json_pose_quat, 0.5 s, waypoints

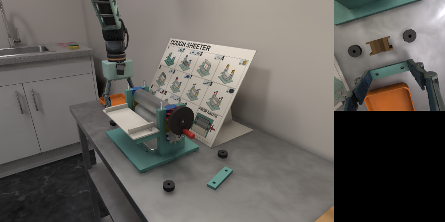R 475 397 832, 0 1 -100, -100 -1 0, 83. Base. Camera 186 -389 1171, 49 78 -40, 84 -54 -2
{"arm": {"position": [0.475, 0.397, 0.832], "rotation": [0.002, -0.712, 0.702, 0.002], "gripper": 0.083}, "base": [0.000, 0.000, 0.000]}

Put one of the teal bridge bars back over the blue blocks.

{"arm": {"position": [0.477, 0.305, 0.983], "gripper": 0.074}}
